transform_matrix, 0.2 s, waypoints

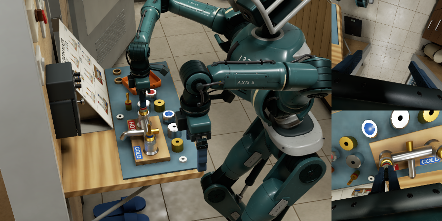R 424 -135 127, 0 0 -100, 1 100 0, 9. L 372 466 395, 0 0 -100, 0 100 0, 110. Base. Camera 601 1456 1263, -13 -80 -59, -98 19 -4
right matrix: -1.000 0.007 0.002 0.424 0.007 1.000 0.004 -0.135 -0.002 0.004 -1.000 0.127; gripper: 0.009
left matrix: -1.000 0.000 0.000 0.372 0.000 1.000 0.000 0.466 0.000 0.000 -1.000 0.395; gripper: 0.110
base: 0.000 0.000 0.000

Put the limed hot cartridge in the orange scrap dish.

right matrix: -1.000 0.007 0.003 0.424 0.007 1.000 0.004 -0.135 -0.003 0.004 -1.000 0.147; gripper: 0.000
left matrix: -1.000 0.000 0.000 0.371 0.000 1.000 0.000 0.466 0.000 0.000 -1.000 0.395
